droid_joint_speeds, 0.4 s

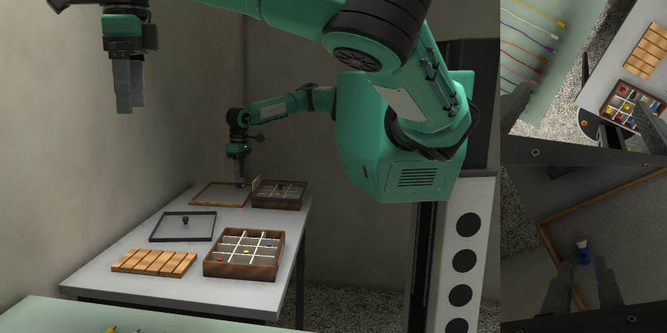R joints 99 91 -108 125 -96 82 -116, 401 -460 52, 0 0 -100, 49 87 0, 24. L joints 124 46 -103 79 111 -106 34, 623 342 374, 0 0 -100, 0 -100 0, 110. Torso joints 555. Camera 508 1000 419, -10 -97 -22, -99 10 -1

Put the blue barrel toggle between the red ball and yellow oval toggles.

[-0.11, -0.03, -0.06, -0.03, -0.10, -0.15, 0.02, 0.78, 0.00, 0.00, 0.00, 0.00, 0.00, 0.00, 0.00, 0.00, 0.000]
